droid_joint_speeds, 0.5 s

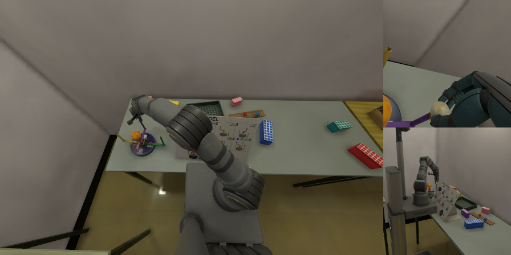R joints -61 42 -13 82 20 21 -10, 411 465 163, -3 2 -100, 67 74 -1, 20, tips 13 21 105, 19 53 106, 4 55 105. Torso joints 575. Base. Camera 7 162 752, 52 1 -86, 2 -100 0

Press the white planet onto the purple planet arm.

[0.00, 0.01, 0.00, 0.00, 0.00, -0.01, 0.00, 0.94, 0.001, 0.010, -0.005, -0.001, -0.008, -0.004, 0.000, -0.002, -0.001, 0.000, 0.000, 0.000, 0.000]
